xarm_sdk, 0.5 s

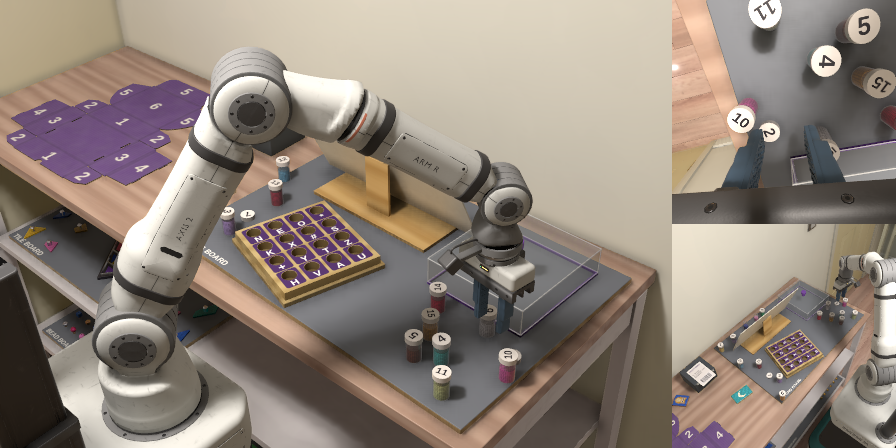R 455 -347 104, -1 1 -100, 17 99 1, 35. Base. Camera -397 -885 996, 57 58 -58, 68 -73 -5
arm.set_servo_cartesian([454.7, -347.1, 103.8, 179.7, -0.5, 170.3])
arm.set_gripper_position(273)
base.move(0.0, 0.0, 0.0)

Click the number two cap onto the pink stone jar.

arm.set_servo_cartesian([480.0, -374.6, 47.9, 179.8, -0.3, 170.4])
base.move(0.2, 0.0, 0.0)
